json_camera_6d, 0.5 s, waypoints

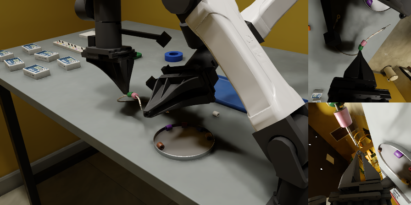R -7 15 610, -51 65 -57, 43 76 48, 11. L -62 -29 708, -1 95 31, -53 26 -81, 0. Camera 358, -5 -89 -45
{"right": {"position": [-0.007, 0.015, 0.610], "rotation": [-0.743, -0.001, 0.669, 0.432, 0.763, 0.482], "gripper": 0.011}, "left": {"position": [-0.062, -0.029, 0.708], "rotation": [0.846, 0.170, -0.505, -0.533, 0.257, -0.806], "gripper": 0.000}}

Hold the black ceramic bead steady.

{"right": {"position": [-0.015, 0.021, 0.621], "rotation": [-0.765, -0.042, 0.642, 0.385, 0.769, 0.510], "gripper": 0.009}, "left": {"position": [-0.062, -0.029, 0.708], "rotation": [0.845, 0.171, -0.506, -0.534, 0.257, -0.806], "gripper": 0.000}}
